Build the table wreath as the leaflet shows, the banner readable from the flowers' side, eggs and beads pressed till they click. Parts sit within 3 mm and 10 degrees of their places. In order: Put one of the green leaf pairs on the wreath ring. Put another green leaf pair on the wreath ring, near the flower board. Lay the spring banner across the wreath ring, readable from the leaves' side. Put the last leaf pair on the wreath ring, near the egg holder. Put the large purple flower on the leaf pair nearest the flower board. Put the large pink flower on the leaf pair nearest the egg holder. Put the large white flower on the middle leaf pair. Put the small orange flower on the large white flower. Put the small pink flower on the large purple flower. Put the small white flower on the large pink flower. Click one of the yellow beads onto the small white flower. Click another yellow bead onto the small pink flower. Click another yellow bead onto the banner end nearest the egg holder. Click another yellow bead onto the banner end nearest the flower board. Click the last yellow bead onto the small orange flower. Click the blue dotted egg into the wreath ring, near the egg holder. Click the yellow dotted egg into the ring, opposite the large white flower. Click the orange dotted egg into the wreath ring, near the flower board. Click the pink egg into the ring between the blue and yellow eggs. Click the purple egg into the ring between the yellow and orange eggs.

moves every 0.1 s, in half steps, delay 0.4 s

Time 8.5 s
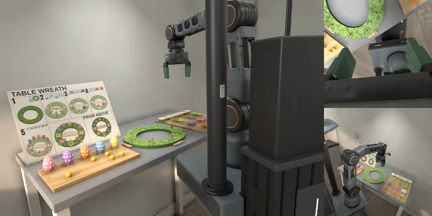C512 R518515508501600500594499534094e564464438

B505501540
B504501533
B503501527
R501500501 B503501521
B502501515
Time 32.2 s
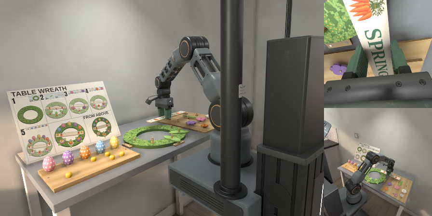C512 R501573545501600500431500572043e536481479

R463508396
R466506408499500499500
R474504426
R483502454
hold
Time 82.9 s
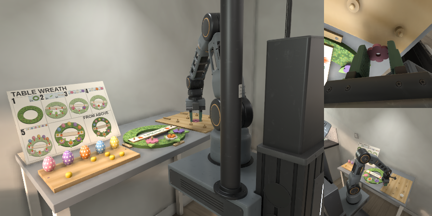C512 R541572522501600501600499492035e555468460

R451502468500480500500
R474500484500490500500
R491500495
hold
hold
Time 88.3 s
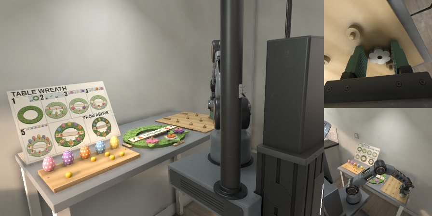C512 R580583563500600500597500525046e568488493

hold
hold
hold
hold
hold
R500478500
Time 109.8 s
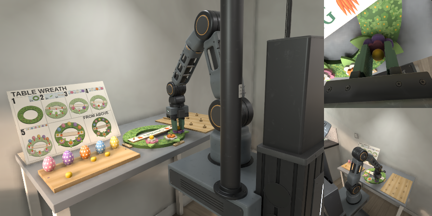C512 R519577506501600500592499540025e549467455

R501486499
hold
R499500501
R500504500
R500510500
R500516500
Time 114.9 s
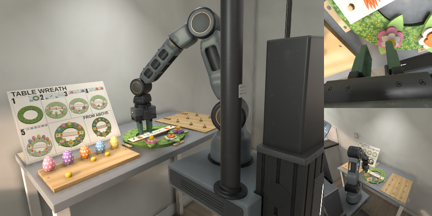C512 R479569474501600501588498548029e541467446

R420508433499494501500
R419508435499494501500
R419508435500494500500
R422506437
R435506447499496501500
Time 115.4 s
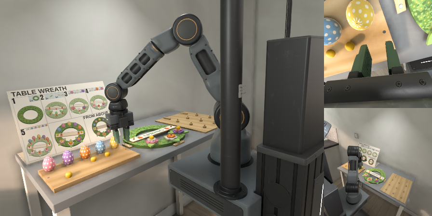C512 R458571457501600501585499552029e527472444

R452504461499496501500
R474502478
hold
hold
hold
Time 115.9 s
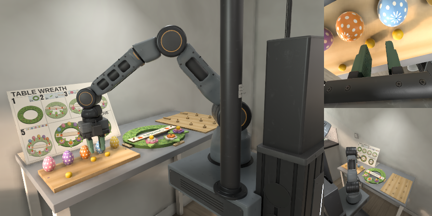C512 R438572441501600501583499556029e512481438

R499520501
R499538501
R501542501
R501532501
R500518500
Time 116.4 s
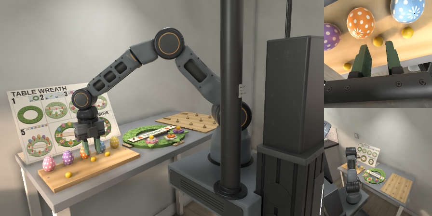C512 R436573439501600501583499556029e510482437

hold
hold
R501500501500500500480
hold
hold
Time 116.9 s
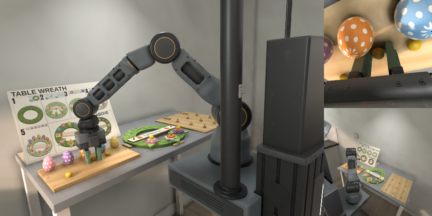C512 R436581439501600501583499556029e506485438

hold
hold
hold
hold
hold
R500478500
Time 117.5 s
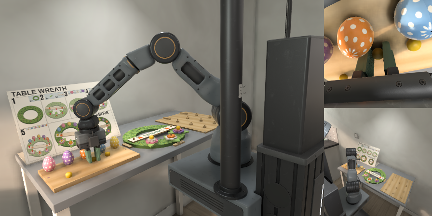C512 R436581439501600501583499556019e506485438

R503454503
R518438525
R533436550
R545446572
R554464583
R558480587
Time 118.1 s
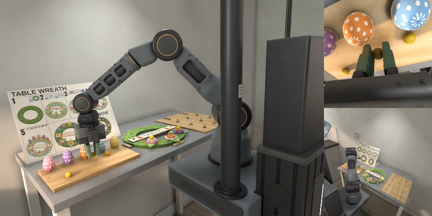C512 R436575440501600501582499557019e508483438

R559492589501502499500
R558502590
R558514590
R557528586500502500500
R551542578
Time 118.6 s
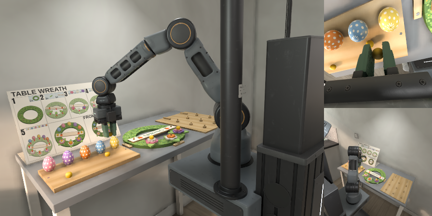C512 R450564460501600500583499556019e521475444

R536548558
R524546536
R512528517
hold
R500502500
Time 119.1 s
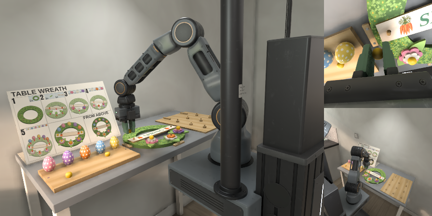C512 R465571483501600500583500555019e527473452

R500500500
hold
R500502503
R500506503
R500512503
R501514501
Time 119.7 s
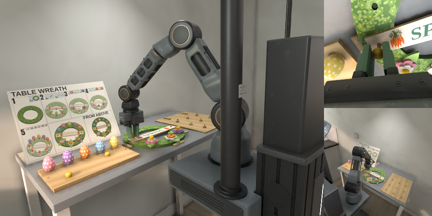C512 R467576486501600500583499555019e525475455

R500514500
R500510500
R500506500
hold
hold
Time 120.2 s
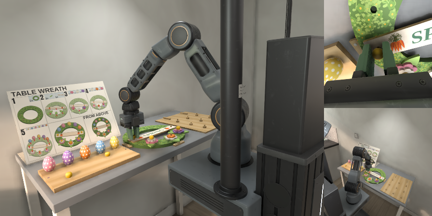C512 R467578487501600500583499555019e524475455

R500502500500500500510
R500502500500500500506
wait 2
R500500500
hold
R500490500
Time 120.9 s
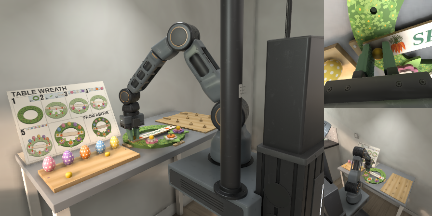C512 R467579487501600500583499555020e524476456

R500476500
R501474499500500500488
hold
R500498500
hold
hold
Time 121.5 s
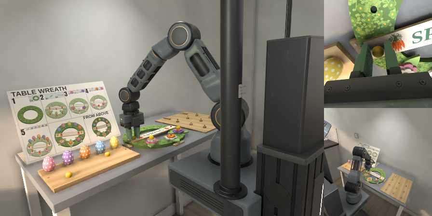C512 R467577486501600500583499555025e525475455

hold
R500504500
R500510500
R500516500
R500520500
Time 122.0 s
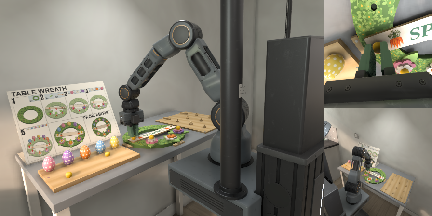C512 R467575486501600500583499555013e526474455

R500522500
R500520500
R500520500500500500511
hold
hold
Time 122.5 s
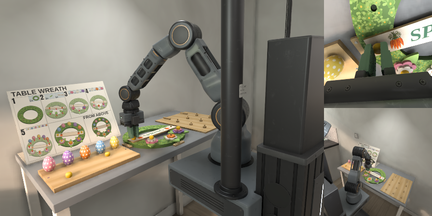C512 R467576486500600501583499555013e525475455

R500520500499500499500
hold
hold
hold
hold
R500498500500500500485
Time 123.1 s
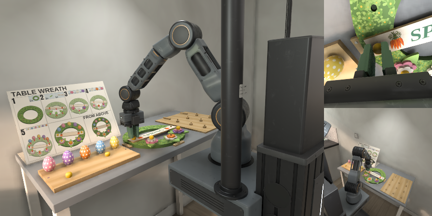C512 R467577486500600501583499555020e525475455

hold
R500500500
hold
hold
hold
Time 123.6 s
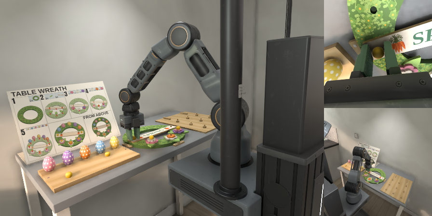C512 R467579486501600500583499555024e524475456

hold
hold
R500498500
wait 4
R500498500500500500510
R500500500
hold
hold
hold
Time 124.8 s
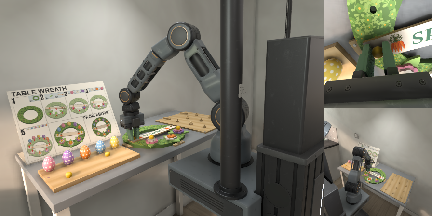C512 R467579486501600500583499555019e524475456

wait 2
R500478500
R498456496
R485444475
R471444449
R460458429500498500500
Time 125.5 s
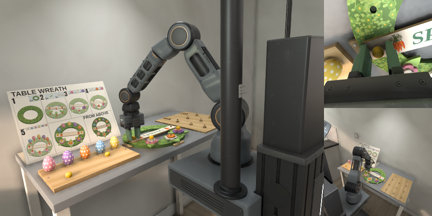C512 R467579486501600500583499555029e524475456

R455474419
R453490415
R453500412
R453516415
R457528424499498501500
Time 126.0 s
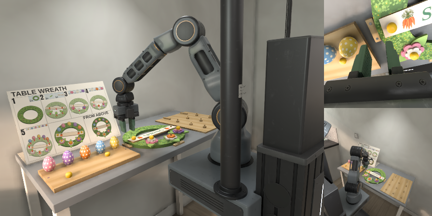C512 R462566477501600501583499555029e528472449

R467534442
R480534462
R490524482
hold
R500500500500500500500
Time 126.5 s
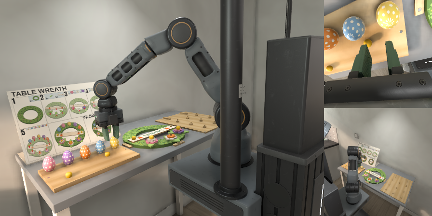C512 R449568454501600501583499556029e521475443

hold
R500504500
R503520500
R503536500
R500538500
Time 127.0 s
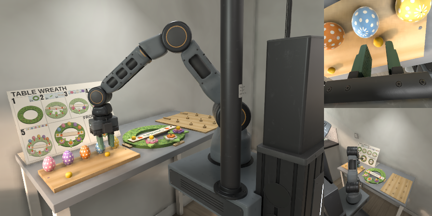C512 R446572449500600501583499556029e517477441

R500532500
R500518500
hold
hold
R500500500500500500480
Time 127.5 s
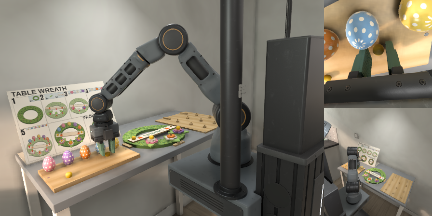C512 R446579449501600501582499557029e514479441

R500500500
hold
hold
hold
hold
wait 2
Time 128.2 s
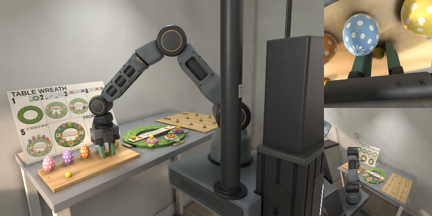C512 R446581449501600501582499557025e513480441

R501478501
R504456504
R519440523
R535440544
R552454565
R559474575
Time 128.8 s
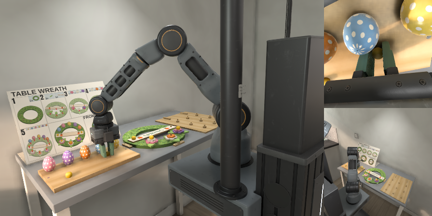C512 R446579449501600501582499557018e514479441

R563490579
R565498580
R565502580501502499500
R565506580
R565508580
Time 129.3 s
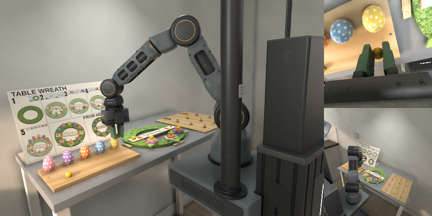C512 R457567462500600500582500557018e526472445

R565512580
R563514581
R563514581
R565516580
R565516580500502500500
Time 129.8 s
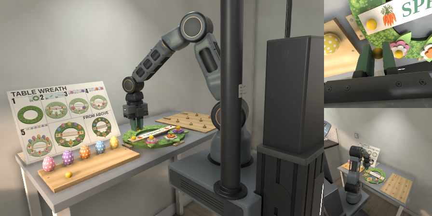C512 R474567483501600500583499556018e535469450

R565518580
R563518579
R563518579
R562516577
R552512568
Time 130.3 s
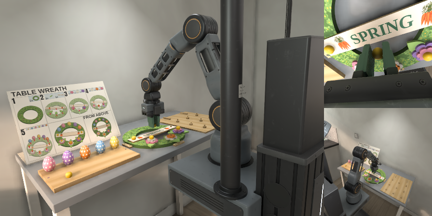C512 R492571504500600500583500555018e539470457

R538508550
R521506525
R506502508
hold
hold
